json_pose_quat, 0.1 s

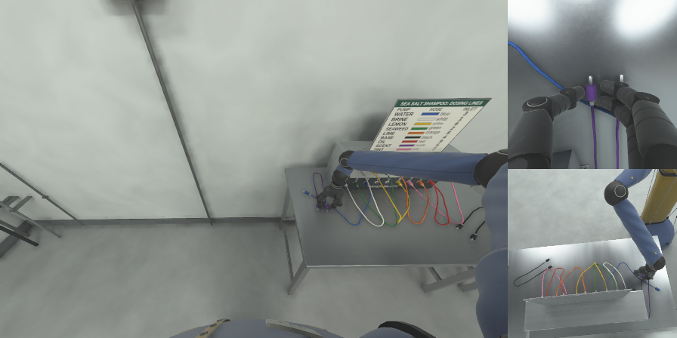R 734 -459 872, -2 0 -100, 30 95 -1, 26, tips 0 -25 177, 15 23 178, -15 24 178. Base. Camera 140 -10 1746, 73 -1 -68, -1 -100 -1
{"arm": {"position": [0.734, -0.459, 0.872], "rotation": [0.008, -0.154, -0.988, 0.002], "gripper": 0.026, "thumb": [0.000, -0.025, 0.177], "index": [0.015, 0.023, 0.178], "middle": [-0.015, 0.024, 0.178]}, "base": [0.000, 0.000, 0.000]}

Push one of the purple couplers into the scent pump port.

{"arm": {"position": [0.748, -0.462, 0.871], "rotation": [0.008, -0.154, -0.988, 0.003], "gripper": 0.027, "index": [0.015, 0.023, 0.179]}}
